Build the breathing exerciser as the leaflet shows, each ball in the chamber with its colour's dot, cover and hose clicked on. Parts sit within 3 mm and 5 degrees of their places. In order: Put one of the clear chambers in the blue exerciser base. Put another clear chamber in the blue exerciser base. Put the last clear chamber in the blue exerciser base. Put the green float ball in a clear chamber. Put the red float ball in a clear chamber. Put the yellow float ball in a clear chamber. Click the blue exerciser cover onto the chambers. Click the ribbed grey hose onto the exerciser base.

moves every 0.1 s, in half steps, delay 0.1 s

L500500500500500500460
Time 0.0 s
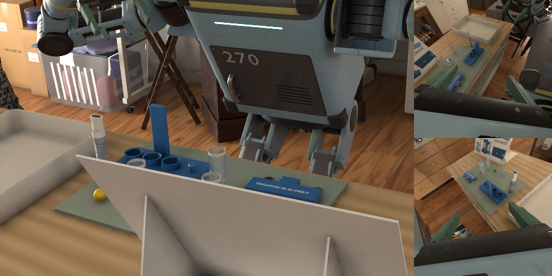C525 R446600614541560431414502450110e389624691 L545581580419558497512522597110e649598576

L495504491500498500460
L485512478502498499460
L474524459504496499467
L462534439506492498500
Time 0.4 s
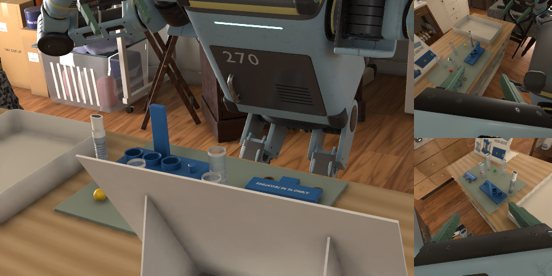C525 R446600614541560431414502450110e389624691 L543583577419558496511521597072e649598575

L455542427506488498500
L451544422506488498500
L451546420507488497500
L450546418507488495500
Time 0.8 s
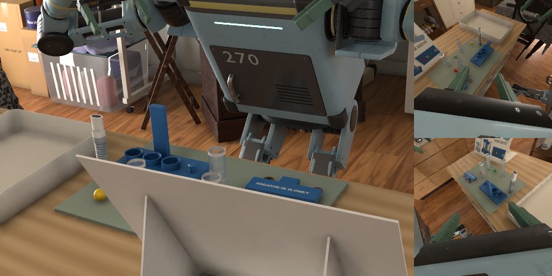C525 R446600614541560431414502450110e389624691 L533592561420560493504517599060e644599569

L450546418505488496500e460504462
L448546419506488498500e461506464
L450546418506488498500e456508463
L451546420506488498500e454508464
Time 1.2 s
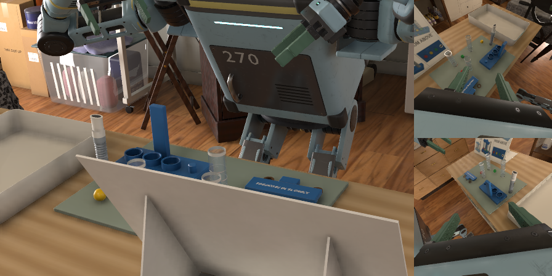C525 R446601614541560431414502450110e389624692 L522601543423562490496511599060e635600560

L450544418506488498500
L449544416507486497500
L450544418506486498500
L451544420506488498500
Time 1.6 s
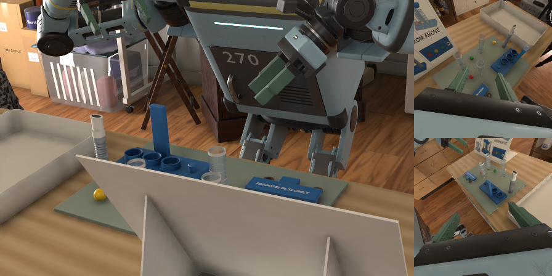C525 R446600614541560431414502450110e389624691 L511611526425565487488506599060e624603552

L451544420506488498500
L451544422505488496500
L457538431505490496500
L465532441504492499500e451504484
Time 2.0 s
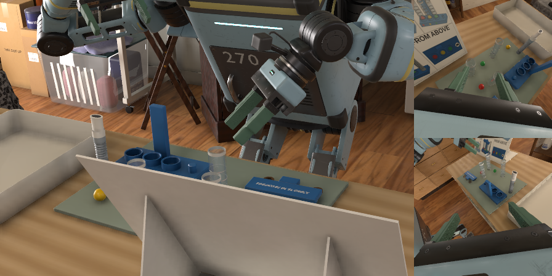C525 R446601614541560431414502450110e389624691 L501620509428567484480502598060e610606546

L475522456502492499500
L483512472502494499500
L491508486
hold
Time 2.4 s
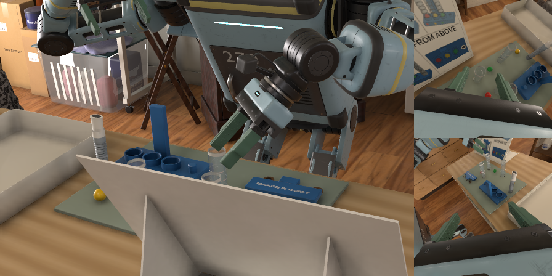C525 R446601614541560431414502450110e389624691 L496625501429568483476500597060e602607543

L499500498
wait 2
L496510500
L490528495
L485542493
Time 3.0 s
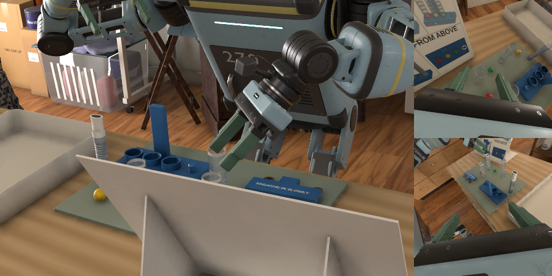C525 R446600614541560431414502450110e389624691 L495626500429568482476500597060e601607543

L480546493
L478540493
L482528496
L489518498
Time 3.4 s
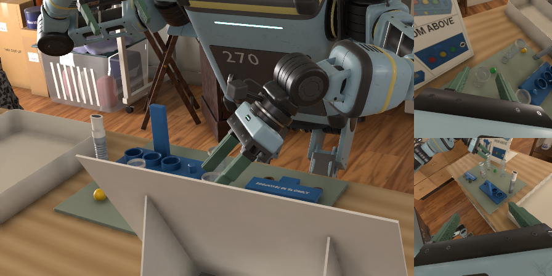C525 R446601614541560431414502450110e389624691 L491635499429568483476500597060e598611542

hold
hold
L500498500500500500460
L500500500500500500460
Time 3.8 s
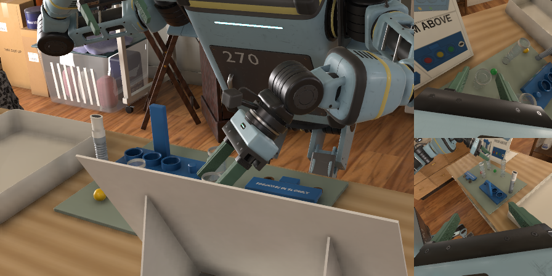C525 R446600614541560431414502450110e389624691 L490637498429568482476500597060e596612542

L500500500500500500460
L500500500500500500460
L500500500500500500469
hold
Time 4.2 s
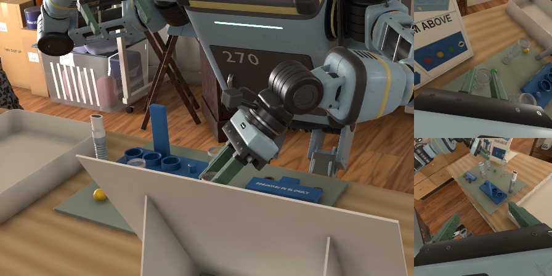C525 R446600614541560431414502450110e389624692 L490637498429568482476500597030e596612542

hold
L500488500
L500470500
L489458517
L470458545
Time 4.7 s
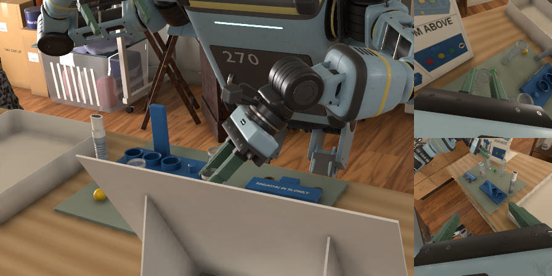C525 R446601614541560431414502450110e389624691 L490634498429568482476500597030e596611542

L454468571
L446480584e480478497
L444488589
L444490589
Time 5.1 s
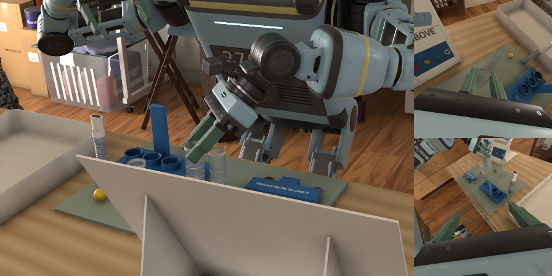C525 R446601614541560431414502450110e389624691 L481627512429568482476500597030e592607541

L443490592
L443492592501500502500
L441492593
L442492590e437482502
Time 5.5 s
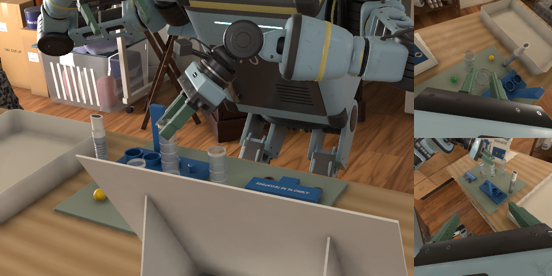C525 R446601614541560431414502450110e389624691 L469626532429568482476500597030e583604541

L442490590e434478506
L445492587e431484509
L451492580e436484511
L459496567
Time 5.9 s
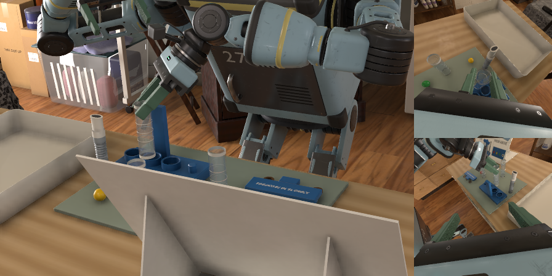C525 R446600614541560431414502450110e389624691 L456624551429568482476500597030e568601542

L471494547
L480498531
L489498517
hold
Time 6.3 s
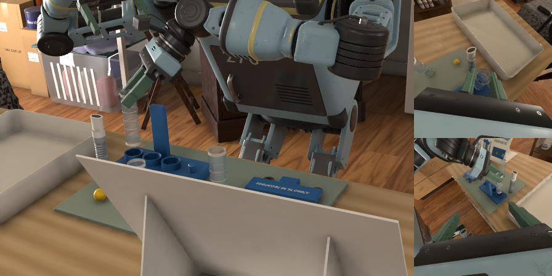C525 R446601614541560431414502450110e389624691 L449623562429568482476500597030e559599544

hold
L500502500
L500510500
L498518501499500498500
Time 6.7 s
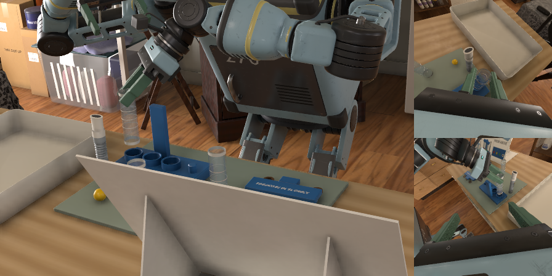C525 R446600614541560431414502450110e389624691 L449623563429568482476500597030e558599544

L498522501
L500524500
L500524500
L500524500
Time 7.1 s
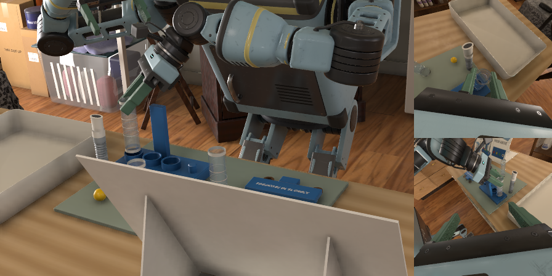C525 R446601614541560431414502450110e389624691 L449628563430569482476500597030e558601544

L500520500
L500516500
L500508500
L500504500
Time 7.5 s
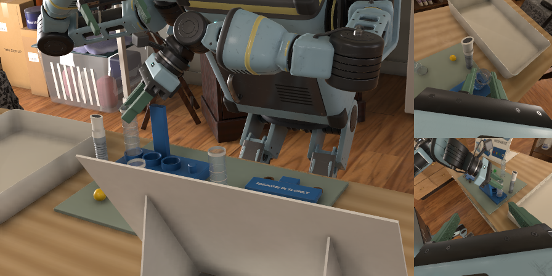C525 R446601614541560431414502450110e389624691 L449632563430569482476500597030e558604544

hold
hold
L500500500500500500510
L500500500500500500506
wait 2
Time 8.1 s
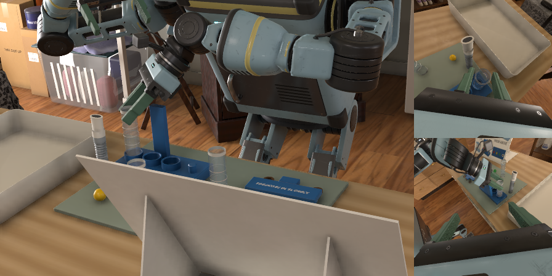C525 R446601614541560431414502450110e389624691 L449632563430569482476500597036e558604544

L500490500
L500474500
L500458496501498497500
L502446489503494497500e495460504
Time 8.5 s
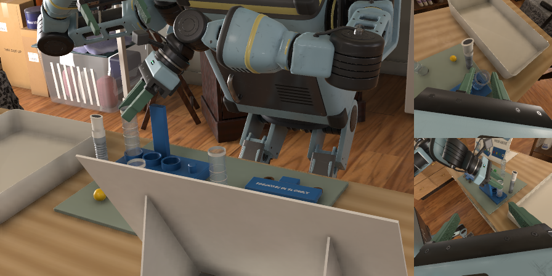C525 R446601614541560431414502450110e389624691 L449630563429569482476500597036e558603544

L508450469502488495500
L516470441504480492500
L522488417505474490524
L527500407507470489500
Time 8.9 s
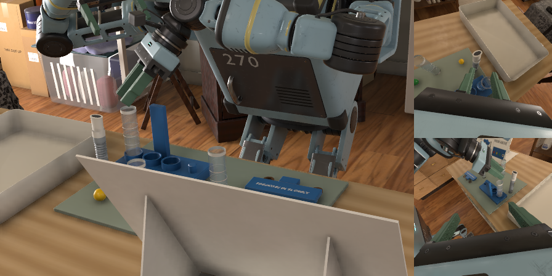C525 R446600614541560431414502450110e389625690 L450620556434572478467499594036e558596545

L528502404506468487500
L528504404506468487500
L525506414506470487500
L524506427507470489500
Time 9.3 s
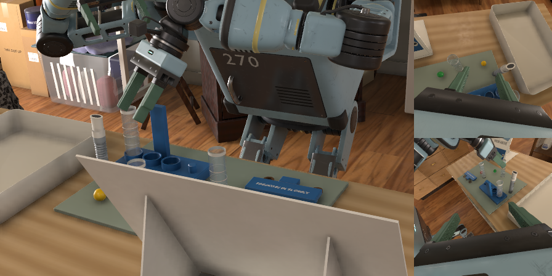C525 R446600614541560431414502450110e389625691 L456620536447578468446499584060e560594545

L520508439505476490500
L516514445502484495500e498494501
L513518455501490497500e502498499
L510518470501494497500e504504499
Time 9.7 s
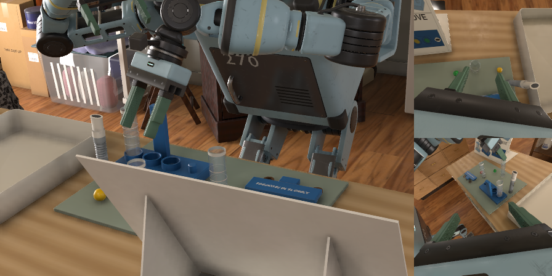C525 R446600614541560431414502450110e389625691 L460622522459583463433499574060e558593545

L505518485e497510499
hold
hold
hold
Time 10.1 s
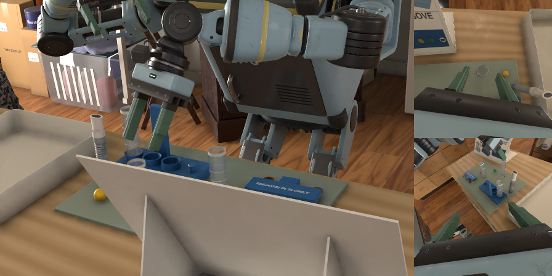C525 R446601614541560431414502450110e389624691 L462625517461584462431500572060e558594545

hold
L494516496
L490534491
L489546487
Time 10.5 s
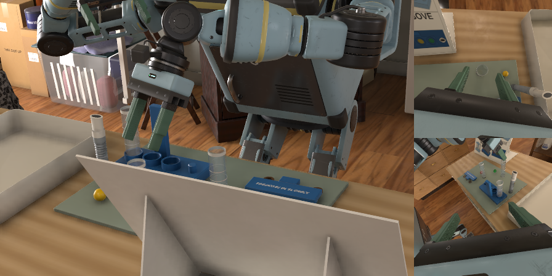C525 R446600614541560431414502450110e389624691 L461626517461584462431500572060e558595545

L489546487
L489538489
L491524493
L496514495
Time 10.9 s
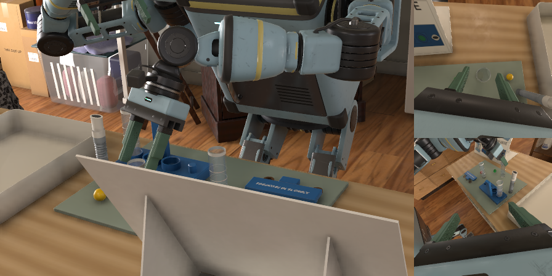C525 R446601614541560431414502450110e389624691 L459635514461584462431500572060e556599545

hold
L500500500
hold
hold
hold
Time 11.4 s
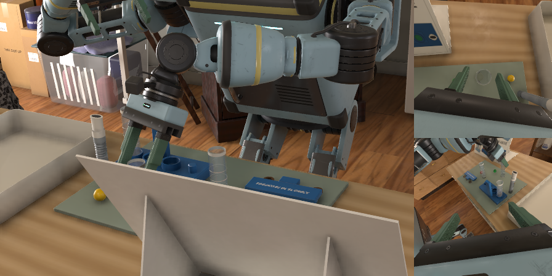C525 R446600614541560431414502450110e389624691 L458637514461584462431500572060e555600545

L500500500500500500460
L500500500500500500460
L500500500500500500460
L500500500500500500460
L500500500500500500469
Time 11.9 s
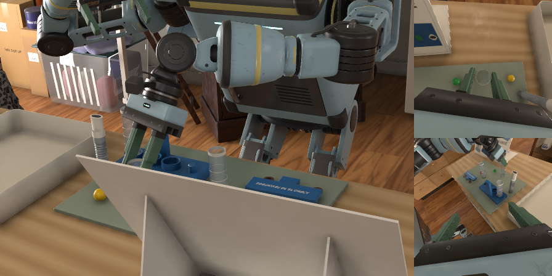C525 R446601614541560431414502450110e389624691 L458637514461584462431500572031e555600545

hold
L500492500
L500476500
L500460511500498500500
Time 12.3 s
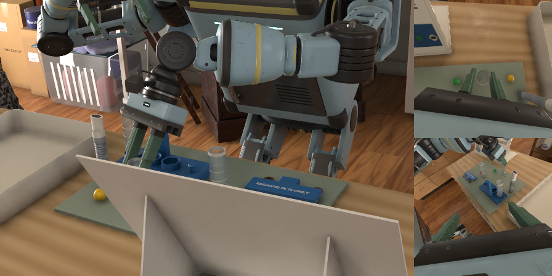C525 R446601614541560431414502450110e389624691 L458636514461584462431500572030e555600545

L502448527500496500500
L502452551500494500500
L502466574500492500500
L502482591500492500500
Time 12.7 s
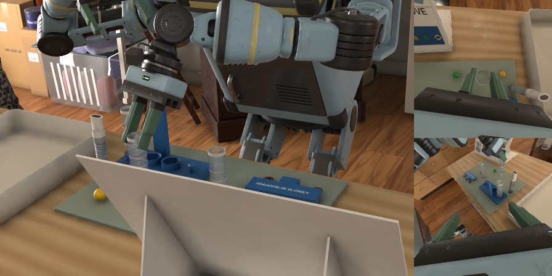C525 R446600614541560431414502450110e389624691 L459626522462584461428500569030e555595546

L504490595500492500500
L503496593500492500500
L502498589502492499500
L502500578501494497500e481482511
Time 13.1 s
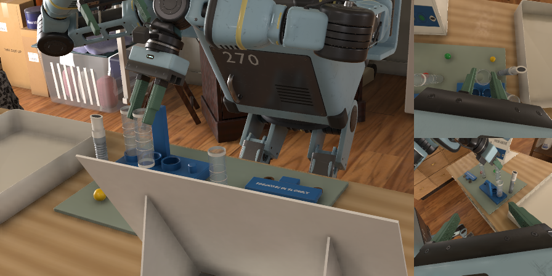C525 R446601614541560431414502450110e389624691 L459624542464583458424500565030e553591547

L501500566499496498500
L503500548500496500500
L501500532
L500500517
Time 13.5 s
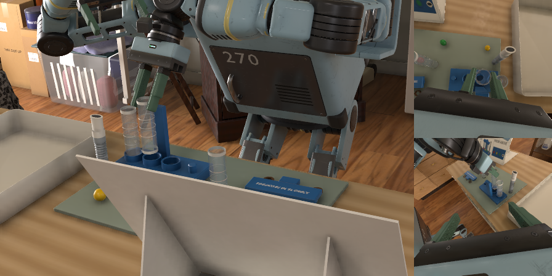C525 R446600614541560431414502450110e389624691 L460624555466584457422500562030e549588549

hold
hold
hold
L500510500
L501522502
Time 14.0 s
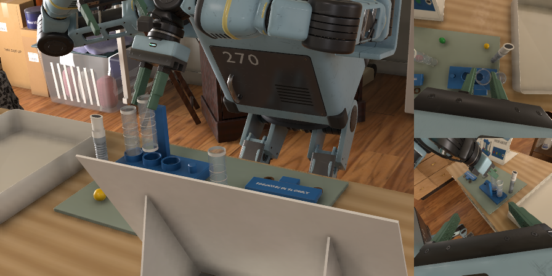C525 R446600614541560431414502450110e389624691 L460625556466584457422500562030e548588550

L501528502
L500526500
L500522500
L500520500
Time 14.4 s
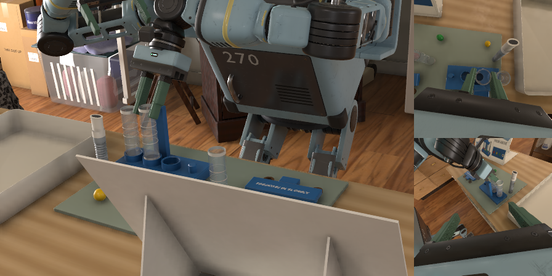C525 R446600614541560431414502450110e389624691 L460630557466584457422500562030e548591549

L500512500
hold
hold
L498500501500500500510
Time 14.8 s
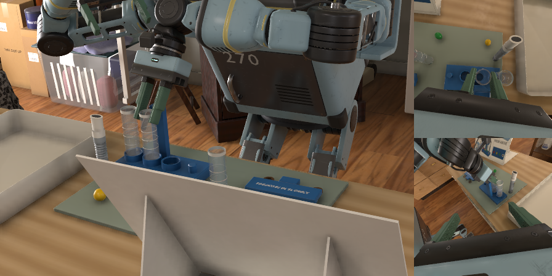C525 R446600614541560431414502450110e389624691 L460632557466584457422500562030e548592549

L498500501500500500506
hold
hold
L502490499
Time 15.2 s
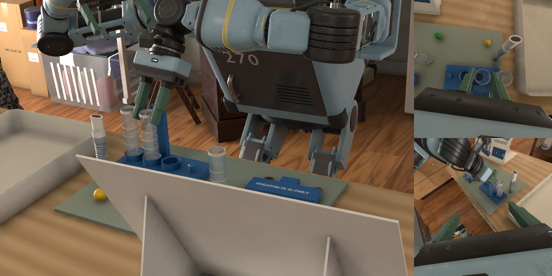C525 R446601614541560431414502450110e389624691 L460632557466584457422500562036e548592549

L500474500
L503458497500502500500
L510448492498504501500
L529452474497508503500
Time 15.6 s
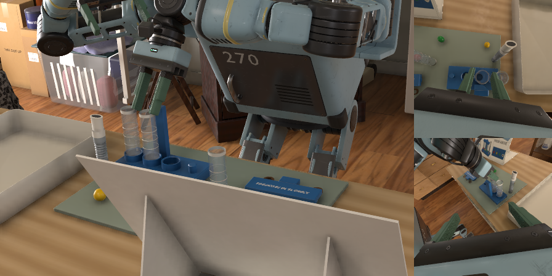C525 R446601614541560431414502450110e389624691 L460626556466584457422500563036e549590549

L553470454496514506500
L572488441495518508524
L579496436493520509500e618516473
L575498438493522509500
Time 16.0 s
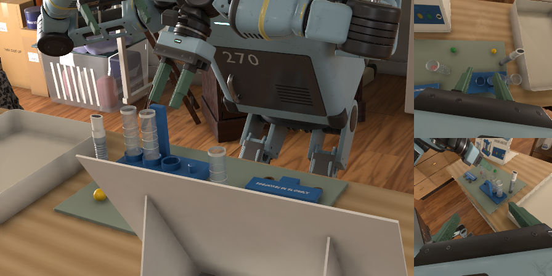C525 R446600614541560431414502450110e389625691 L473620546457580458430499571053e564590544

L575500438493522509500
L574504440493522509500
L569506444493522509500
L561514451494518507500
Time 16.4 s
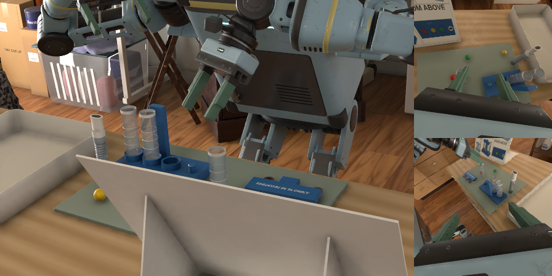C525 R446600614541560431414502450110e389624692 L489620533445574462443499582060e590596542

L550522462495512504500
L534524472497506503500e552514513
L518522485499504503500
L507516495
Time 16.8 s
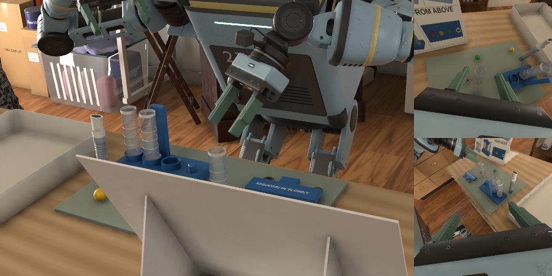C525 R446600614541560431414502450110e389624691 L498624525439571464450500586060e606601545

hold
L500502500
hold
hold
L492518496
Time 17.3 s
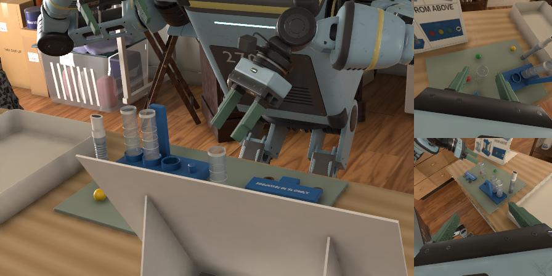C525 R446601614541560431414502450110e389624691 L499626525439571465450500587060e608602545

L482534492
L477544489
L477542489500502500500
L481536490
